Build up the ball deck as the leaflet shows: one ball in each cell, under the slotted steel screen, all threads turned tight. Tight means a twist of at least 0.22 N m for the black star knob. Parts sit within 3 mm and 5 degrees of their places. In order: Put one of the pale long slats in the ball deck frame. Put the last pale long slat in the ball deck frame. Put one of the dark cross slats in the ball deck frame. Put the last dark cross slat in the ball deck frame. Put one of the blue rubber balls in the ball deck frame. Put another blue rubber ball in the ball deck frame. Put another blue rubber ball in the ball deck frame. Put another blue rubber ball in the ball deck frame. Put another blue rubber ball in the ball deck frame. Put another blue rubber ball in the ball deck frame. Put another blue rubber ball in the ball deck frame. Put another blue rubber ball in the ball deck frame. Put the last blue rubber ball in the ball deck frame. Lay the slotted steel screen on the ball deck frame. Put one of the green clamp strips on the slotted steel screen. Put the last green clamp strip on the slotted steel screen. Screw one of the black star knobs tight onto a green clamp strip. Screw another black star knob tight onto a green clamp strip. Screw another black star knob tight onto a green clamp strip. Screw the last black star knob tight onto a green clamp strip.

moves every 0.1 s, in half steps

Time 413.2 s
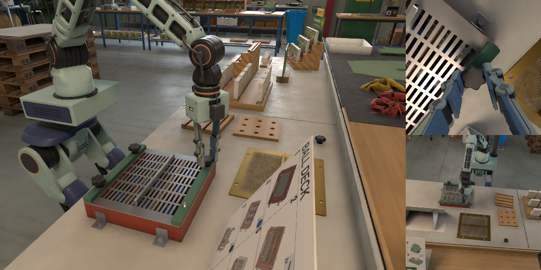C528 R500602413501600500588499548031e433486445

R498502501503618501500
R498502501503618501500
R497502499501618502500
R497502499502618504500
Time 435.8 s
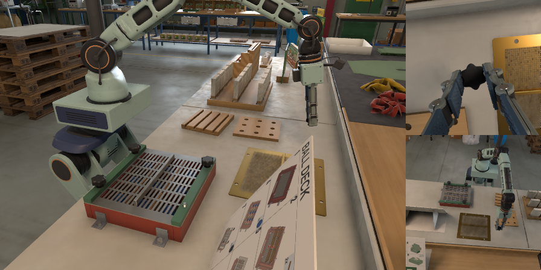C528 R584593457518598494487496401031e492497479

R406500422499448512500
R406498422500448509500
R409498423500448509500
R407500419502446508500
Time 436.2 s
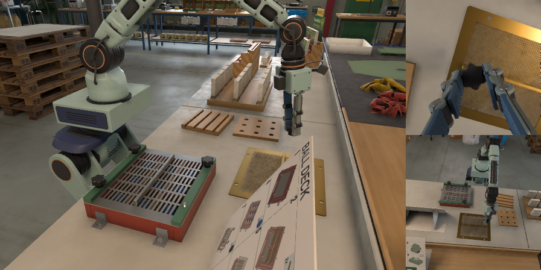C528 R563593440514599500527496404031e481485466

R409500423504448507500e457474446
R408500421503448505500
R408500421503448505500
R408500421503448505500
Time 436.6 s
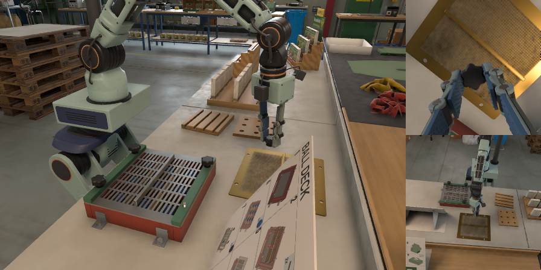C528 R543593423509599507562500422031e471480454

R409500423505448504500
R409500423505448502500
R407500419505448502500
R407498419504448500500
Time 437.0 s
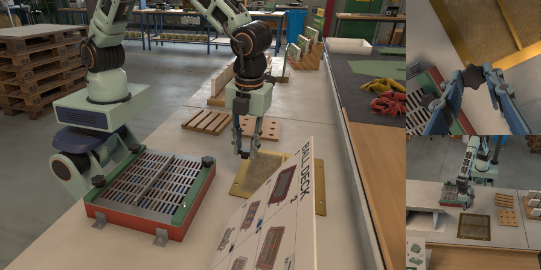C528 R523593406504599513587503451031e461478442

R408500421506448499500
R408500421508448498500
R408500421508448498500
R411500422507448496500
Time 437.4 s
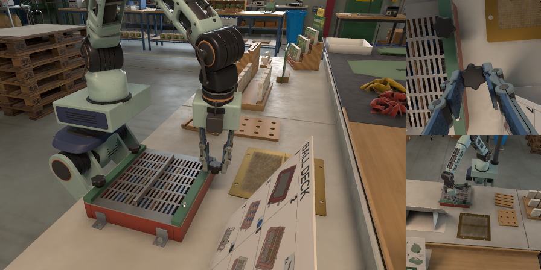C528 R502593389500598519599502489031e451480431

R415502427507452496500
R421504433507456496500
R445516454505468497500
R468524473502482499500
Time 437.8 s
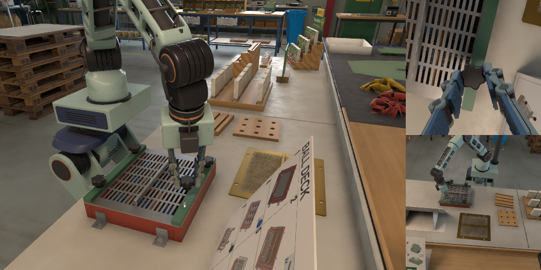C528 R487595377497597524599499517031e444484422

R487520488500492500500
hold
hold
hold
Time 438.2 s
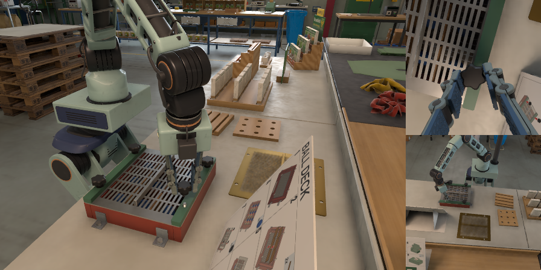C528 R487597376496597523598499519031e444485420

R502504490
R502508479
R502510472501500502500
R502510477
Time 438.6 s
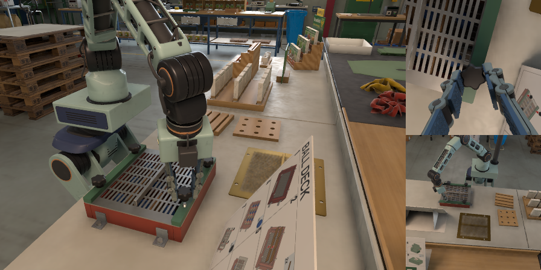C528 R487599372495597524598500519031e445488418

R501512493498500501500
R500516504
R499514507
R502512504
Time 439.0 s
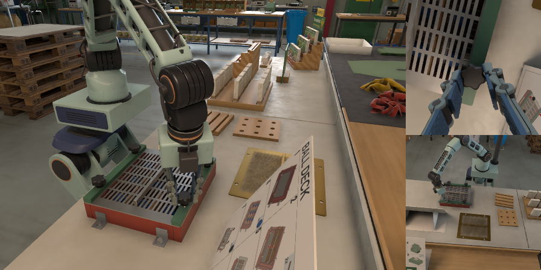C528 R487602372495597523598500519031e445490417

hold
hold
R502504499500536500500
R502506499502574499500e496488509
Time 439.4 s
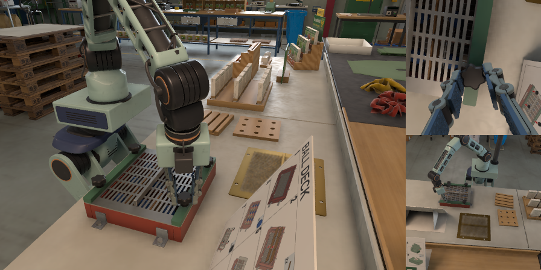C528 R487602372500597523600500501031e445489417

R500506500502586499500
R501506502500588500500
R500506504500588500500
R498506505500588500500
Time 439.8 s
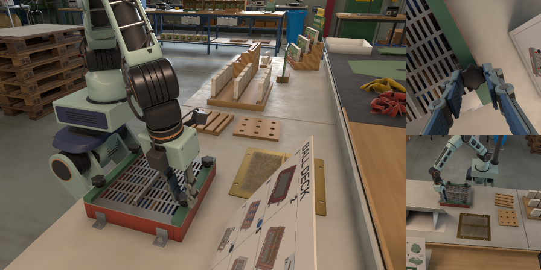C528 R486602372515597519580499440031e443484421

R497506504500590500500
R496506505501588502500
R497506504501588502500
R496506502503586501500
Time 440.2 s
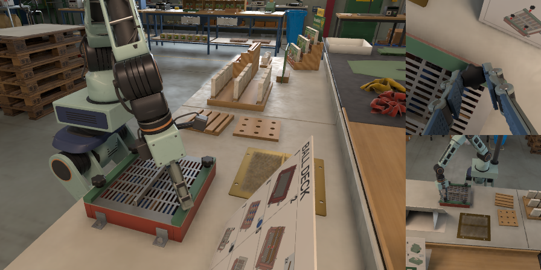C528 R486602372524597506527499404031e442478428

R498506501503586501500
R499506503503588501500
R499506503503588501500
R500506504503588501500
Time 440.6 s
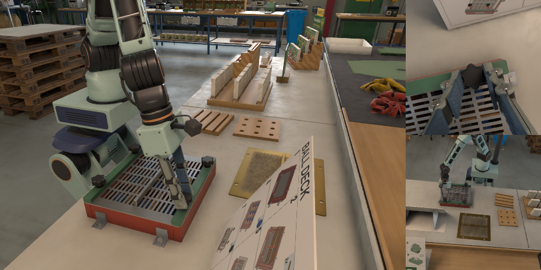C528 R486602373523597490462500407031e445473437

R500506504503586501500
R500506504503588501500
R500504504503588501500
R500502504502586499500
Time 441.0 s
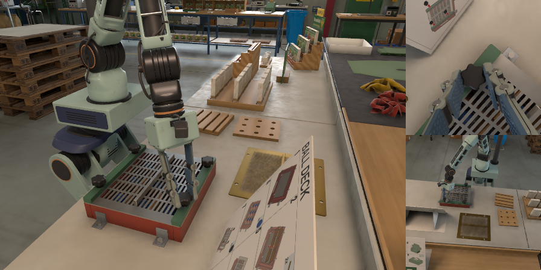C528 R487602373513597479414500449031e456473447

R499502503502574499500
R501502502502558499519
R499502503502534499500
hold
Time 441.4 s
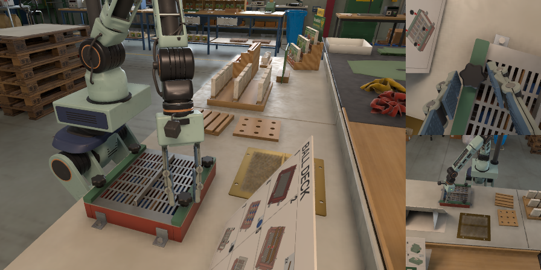C528 R487602374505597476402500482048e465476453

hold
R500500500500496500500
R502500499500478504500e498500496
R500500500501454511500
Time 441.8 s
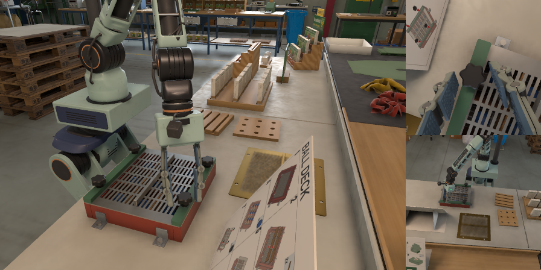C528 R487602374505597477405498470050e465476453

R500500500502428517500
R501498497504410521500
R501500497504400521500
R502500499504398521500
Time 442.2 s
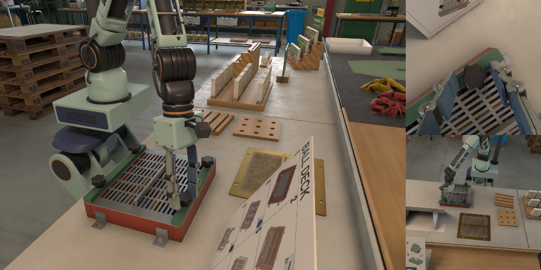C528 R487602373504598482446487417050e460475447

R500500500503398519500
R502500499505396518500
R499500498506394515500e479504472
R500500500505394513500
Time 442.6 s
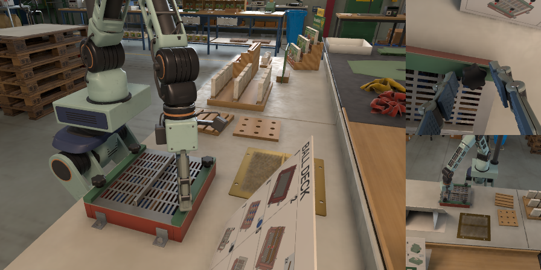C528 R487602373503599488523488403050e455475441

R500500500504396512500
R501500497505396511500
R501500497505396511500
R502500499506394508500
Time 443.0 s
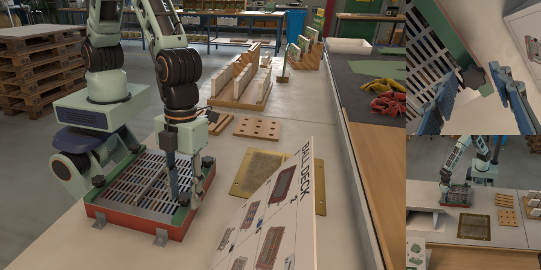C528 R487602373501600494586496449050e450476435

R502500499507398505500
R499500498506402504500
R500500500505420502500
R500500500503440501500
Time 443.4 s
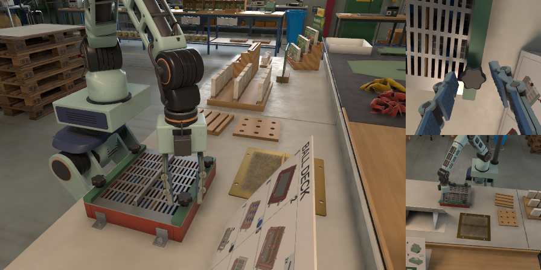C528 R487602373501600499599500513050e444478429

R502500499503468501500
R501500502500490500500
hold
R500500500500500500500
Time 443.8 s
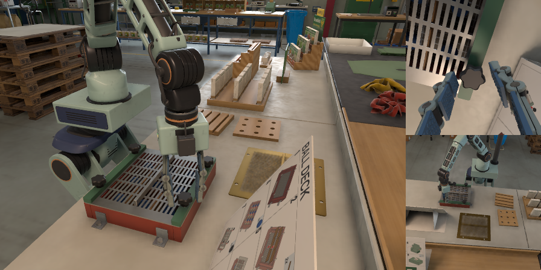C528 R487602373500600499597500523050e443479428

hold
hold
R498500501500500500460
R500500500500500500460
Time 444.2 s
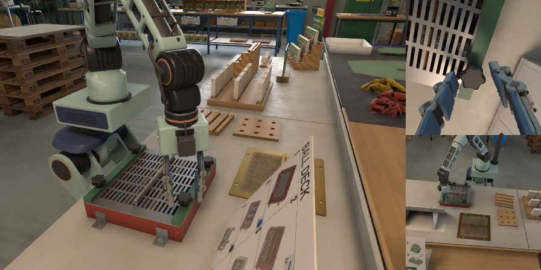C528 R487602373500600500597500523046e443479428

R500500500500502500460
R501500502500502500460
hold
hold
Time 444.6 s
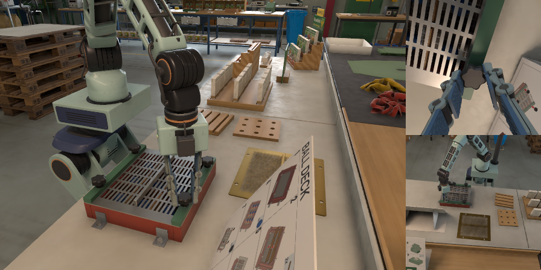C528 R487602373500600499598500522031e444479428

R503500501500508500500
R500500500500548500500
R500500500500594500500
R500502500500616500500
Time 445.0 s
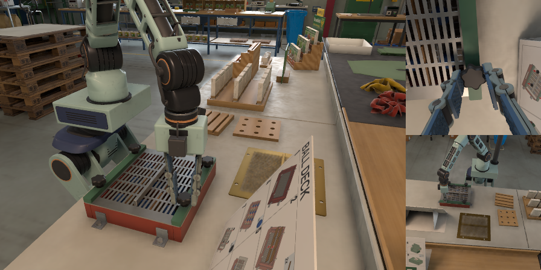C528 R487602373500600500597500475031e446479429

R500502500500618500500
R500502500500620500500e534500523
R500502500500620500500
R500502500500618500500
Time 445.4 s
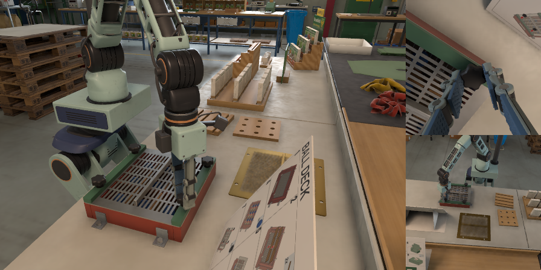C528 R487602373500600500541500409031e453479434

R500502500500618500500
R500502500500620500500
R500502500500618500500
R497502499500616500500
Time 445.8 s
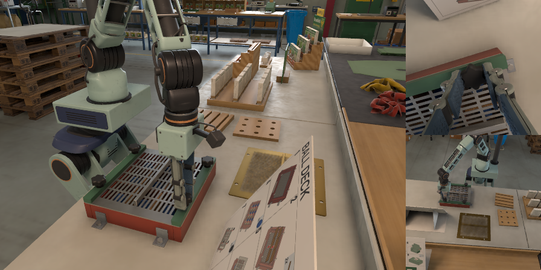C528 R487602373500600500454500411031e459480438

R497502499500618500500
R497502499500620500500
R497502499500620500500e538514521
R497502499500620500500
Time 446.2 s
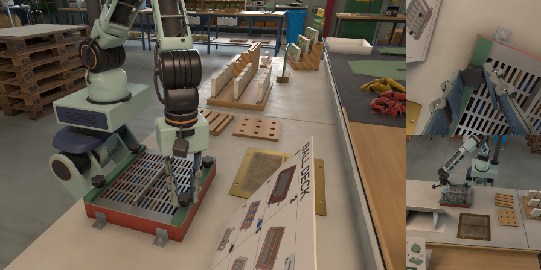C528 R487602373501600500402501481031e466482442

R497502499500618500500
R497502499500618500500
R497502499498618501500
R497502499498620501500
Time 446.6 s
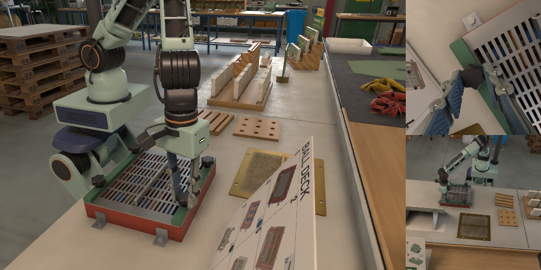C528 R487602373501600500423501564031e473485446

R496502500500618500500
R496502500498622501500
R496502500499618503500e540530520
R495502498501618502500
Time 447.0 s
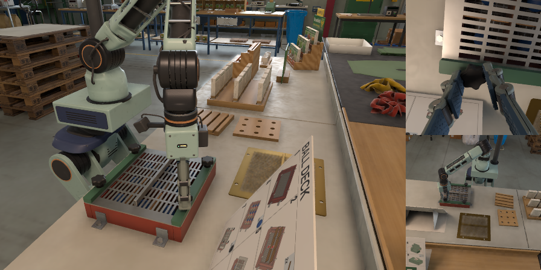C528 R487602373501600500504500600031e481490450

R495502498499616503500
R495502498499596503500
R496502500501570502519
R495502498501540502500
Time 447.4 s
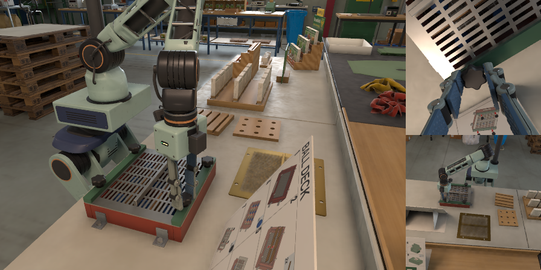C528 R487602373501600500563499578037e486495453

R497502499499514503500
hold
R501500502500490500500
R500500500500448500500e490490494
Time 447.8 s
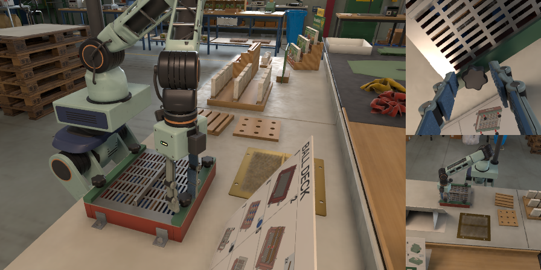C528 R487602373500600500559500581050e486496453

R500500500500406500500
R500500500500384500500
R498500501502382499500
R500500500500380500500
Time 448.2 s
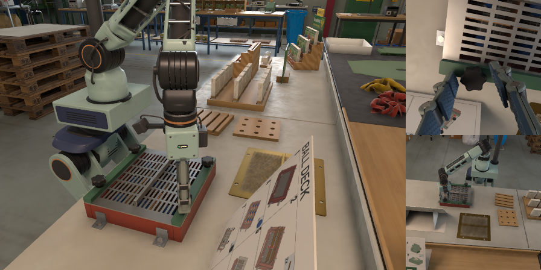C528 R487602373501600500478500598050e480490450

R502500499500382500500e472480485
R500500500500380500500
R500500500500384500500
R500498500500384500500
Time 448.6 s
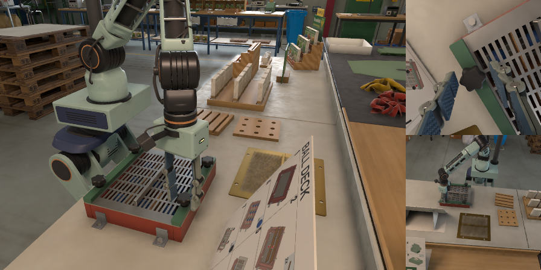C528 R487602373501600499410501544050e473485446

R500498500501380502500
R502500499500380500500
R501500502502380499500
R500500500502382499500
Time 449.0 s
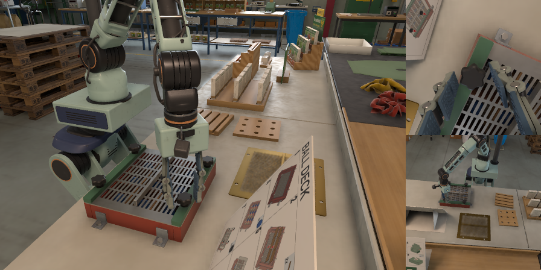C528 R487602373501600500410500457050e465482441

R500500500500382500500e474492484
R500500500500382500500
R501500502500382500500
R502500499500380500500
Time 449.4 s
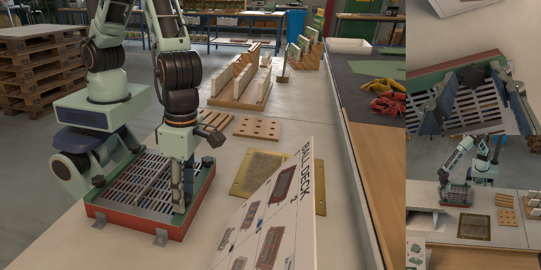C528 R487602373500600500477500403050e459480437

R502498499500382500500
R500498500500380500500
R500500500500382500500
R500500500500384500500
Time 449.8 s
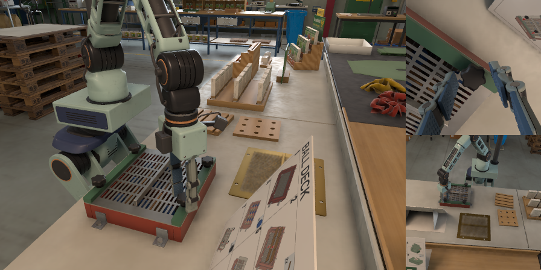C528 R487602373500600500563500422050e452479433

R500500500500382500500
R500500500500382500500
R501500502500380500500e476500483
R500500500500380500500
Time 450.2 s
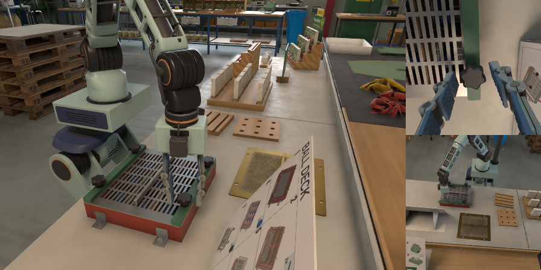C528 R487602373500600499600500500050e446479429

R500500500500386500500
R500500500502406499500e465506475
R501500502502430499500e459510472
R500500500499440498500e441516460
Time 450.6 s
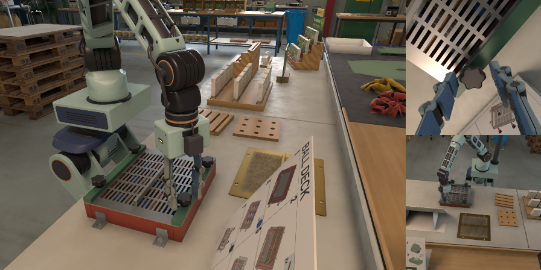C528 R487602373500600500579500562050e439480424

R502500499499446498500e420530444
R501498497499466498500e440528457
hold
hold
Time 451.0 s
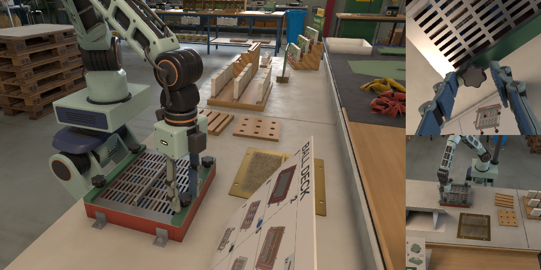C528 R487602373500600499564500577050e427484416

hold
R500500500500500500460
R501500502500500500460
R501500502500500500460
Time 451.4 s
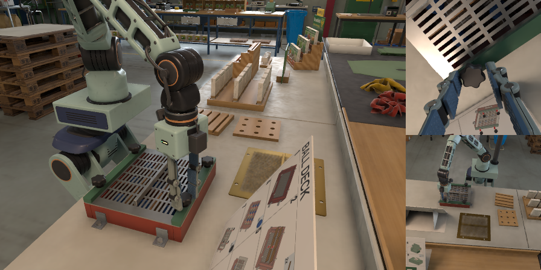C528 R487602373500600499564500577034e428484417

R500500500500500500460
hold
hold
R501500502502506499500
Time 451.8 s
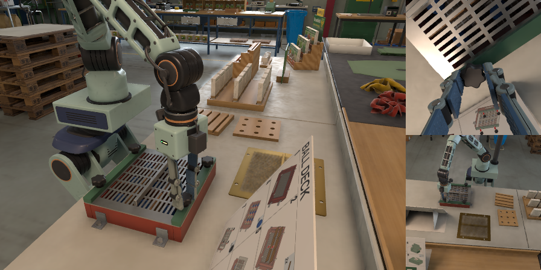C528 R487602373500600499565500576032e428484417

R501500502502542499500e495502496
R499500503502586499500
R499500503502606499500
R499500503502614499500
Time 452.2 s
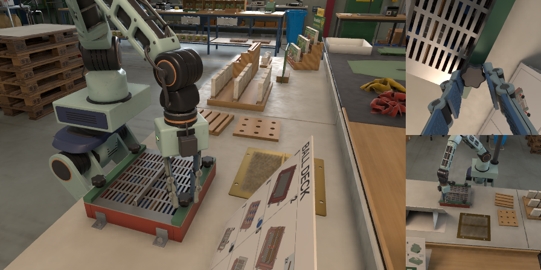C528 R486602372501600499597500524032e430483418

R499500503502614499500
R502502504502612499500
R502502504501612502500
R502502504503612501500
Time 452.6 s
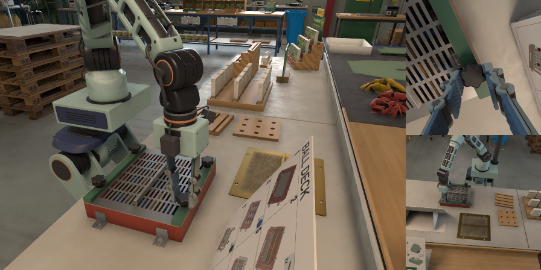C528 R486602372500600499583499444032e436480423

R502502504502614499500e523494515
R501502502502614499500
R501502502502614499500
R501502502501612502500
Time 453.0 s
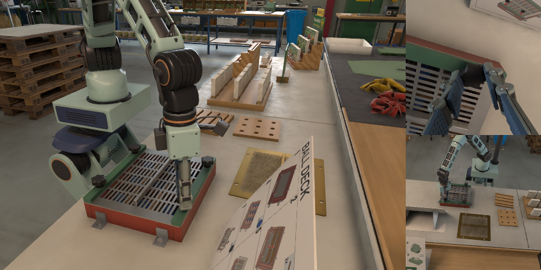C528 R486602373501600499512499401032e442479426

R503502501501612502500
R503502501502612499500
R500502500500614500500
R500502500500612500500
